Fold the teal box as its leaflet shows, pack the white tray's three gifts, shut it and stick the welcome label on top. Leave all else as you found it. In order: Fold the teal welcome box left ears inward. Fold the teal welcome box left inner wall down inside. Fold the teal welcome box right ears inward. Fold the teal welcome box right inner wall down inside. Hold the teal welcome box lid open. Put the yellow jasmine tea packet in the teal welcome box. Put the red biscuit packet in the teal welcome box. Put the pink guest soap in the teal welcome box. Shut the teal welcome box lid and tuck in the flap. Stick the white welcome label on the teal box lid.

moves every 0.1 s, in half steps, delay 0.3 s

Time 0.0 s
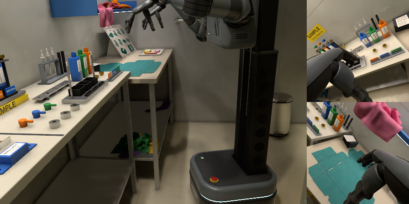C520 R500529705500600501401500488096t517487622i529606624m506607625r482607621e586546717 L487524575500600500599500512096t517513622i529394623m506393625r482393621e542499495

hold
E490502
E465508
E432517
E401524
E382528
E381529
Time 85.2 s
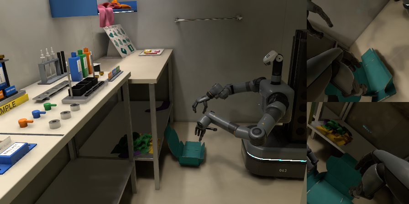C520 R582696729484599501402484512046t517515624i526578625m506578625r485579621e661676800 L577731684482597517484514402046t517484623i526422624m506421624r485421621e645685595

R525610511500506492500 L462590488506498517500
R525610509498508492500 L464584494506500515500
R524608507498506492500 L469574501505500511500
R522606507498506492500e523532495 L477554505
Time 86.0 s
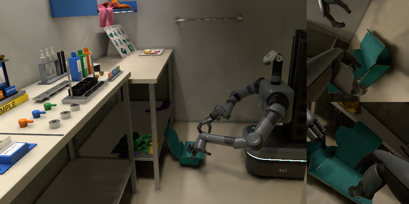C520 R593744733496600501402496520047t517515624i526579625m506578625r485579621e674693801 L561765681464590525482519404046t517484623i526421624m506421624r485421621e646699607

R502576500
R500572500e504520481 L500500500
R500568500500500500500e502518481
R500552500e502516483
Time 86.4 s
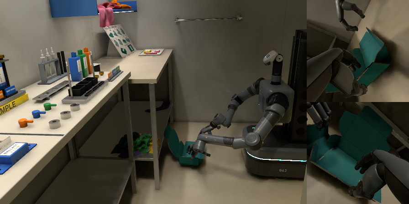C520 R595762733497600500402497521047t517515624i526579625m506578625r485579621e677699798 L561767682463590524482519403046t517484623i526421624m506421624r485421621e645700610

R501536498e501512487
R500516500
R500506500
hold
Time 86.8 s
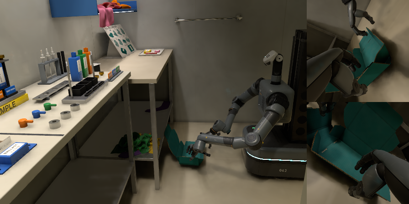C520 R595775733497600501402497521047t517515624i526579625m506578625r485579621e678703794 L561767682463590524482519403046t517484623i526421624m506421624r485421621e645700610

hold
R498506500t500503500i500497500m500497500r500497500 L498506500t500498500i500502500m500502500r500503500
R494514501500502500500t500505500i500495500m500495500r500495500 L494514501502500500500t500496500i500505500m500505500r500505500
R492524500i500495500m500495500 L489524505504500499500t500496500
R490530500t500504500i499495500m500495500r500495500 L487530505504500499500t500496500i500505500m500505500r500505500
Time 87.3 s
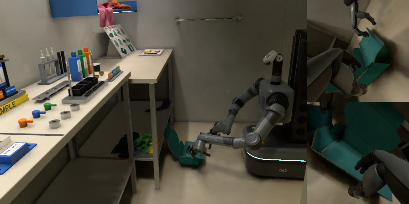C520 R595777733497600501402497521047t517515624i526579625m506578625r485579621e678704793 L561767682463590524482519403046t517484623i526421624m506421624r485421621e645700610

R490534500t500504500i499495500m500495500r500495500 L489532507504500499500t500496500i500504500m500505500r500505500
R490530500500500502500t500504500i499494500m500495500r500495500 L489528505504500501500i500504500r500505500
R492520500t500504500i499494500m500495500r500495500 L491518504504500501500t500497500i500504500m500505500r500505500
R496510499t500504500i499494500m500495500r500495500 L496508501t500496500i500504500m500505500r500505500
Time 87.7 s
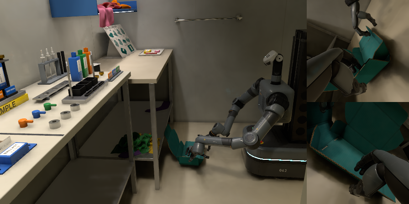C520 R593782733497600501402497522037t517520624i526573625m506573625r485574621e678706790 L559771683464589526482521404037t517481623i526426624m506427624r485426621e644702615

R498504500t500504500i499494500m500495500r500495500 Li500504500r500505500
Rt500504500i499494500m500495500r500495500 L500500500t500496500i500504500m500505500r500505500
Rt500504500i499494500m500495500r500495500 Lt500496500i500504500m500505500r500505500
Rt500504500i499493500m500495500r500495500 Lt500496500i500504500m500505500r500505500
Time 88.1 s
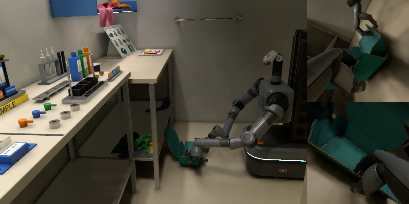C520 R591786733497600501402497522025t517524624i525566625m506567625r486567621e677707788 L557776684464589529482524405028t517477623i525431624m506433624r486433621e642703620

Rt500505500i499493500m500495500r500495500 Lt500496500i500504500m500505500r500505500
Rt500505500i500498499m500494500r500495500 Lt500496500i500504500m500505500r500505500
Rt500505500m500494500r500495500 Lt500496500i500505500m500505500r500505500
Rt500502500i500496499m500499500r501494500 Lt500496500i500505500m500505500r500505500
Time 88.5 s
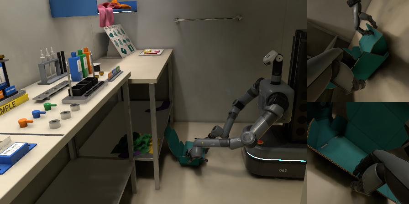C520 R591787733497600501402496522014t517529624i525559625m506561625r486561621e677707788 L557776684464589529482524405018t517472624i525436625m506438624r486439621e642703620

Rt501517495i499487497m500495497r501493500 Lt499495500i500505500m500505500r500505500
Rt504531486i498480492m500490494r500495498 Lt499495500i500505500m500505500
Rt506540478i498475487m500487492r501493497 Lt500495500i500505500
Rt505534482i498475487m500489494r501491496 Lt500499500m500501500r500502500
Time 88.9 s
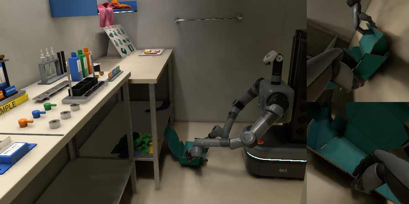C520 R591786733496600501402496522009t517532624i524557625m506557626r487555621e677707788 L557776684464589529482524405008t517468624i525442625m506444625r487445621e642703620

Ri498475487m500489494r501493497 Lt502485494i499507496m500505497r500504500
Lt504470486i499515492m500509494
Rm500489495 Lt506461478i498520489m500513493r501507497
R506506501 Lm500512493r501509496
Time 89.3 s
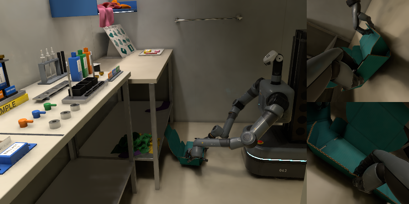C520 R590786733495600501402495521000t517539622i524553625m506555623r487553621e677707788 L557775684464589529482524405001t517464624i524447625m506447625r487448621e642703620

R510502500 L504494499
R514494499 L510488498m500512493
R520484499 L516478496
R524476498e507490519 L519472495
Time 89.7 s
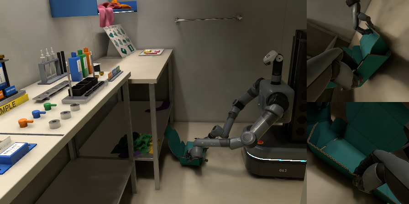C520 R591785733495600501402495521000t517539622i524553625m506554624r487553621e677707788 L557776684464588529482524405000t516462623i524448623m506448624r487449622e642703620

R524470498e505488521 L521468495
R522466499 L521466495e515490459
R520466497 L520464497e512486462
R516466498 L516466498
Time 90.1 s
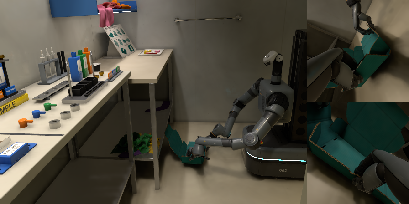C520 R594782733496600501402496522000t517539622i524553625m506553624r487553621e679706791 L560771683464589529481524405000t517461623i524448624m506448624r487449622e645703614

R512474497 L512476497
R506482501 L508484498r501509495
R504492499 L504492499
hold
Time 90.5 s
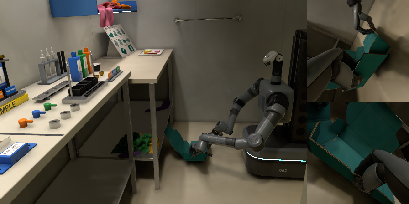C520 R599775732496600500402496522000t517539622i524553625m506553624r487552621e681704795 L565764683464589529482523405000t517461623i524448624m506448624r487449622e648700606

R500500500
Ri498475486m500491495r501493497
hold
hold
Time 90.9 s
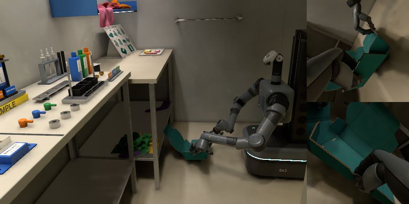C520 R600773732496600500402496522000t517539622i524552625m506553624r487552621e681704795 L566762682464589529482524405000t517461623i524448624m506448624r487450622e649700604

R502490500 L502492500500498502500
R508478498 L508478498
R514460499 L514460497
R520442499 L519442495
R522432497e501478520 L521432495
R521428495e496478519 L519428493
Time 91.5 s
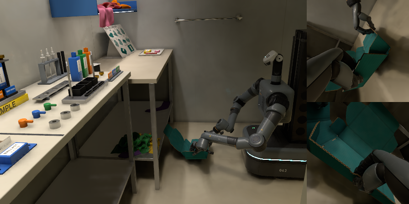C520 R601771732496600500402496522000t517539622i524552624m506553624r487552621e682703796 L567760682464589529482524405000t516461623i524448624m506448624r487450622e650699603

R514426490501500498500e491480512 L512426491
R507426488e485484506 L507424488
R501424487t506532483m500492496r501492496e480484503 L501424487
R497424488e478484501 L499424486
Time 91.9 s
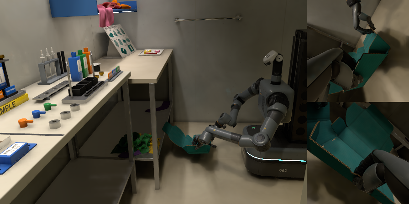C520 R605757731496600500403496522000t517539622i524552624m506553624r487552621e682699800 L571746681464589529482523404000t517461623i524448624m506448624r487450622e652694595

R497426488e475484498 L497422486
R497426486502500500500e472484496 L497424486
R497424486 L497426486
R499424486 L497424486
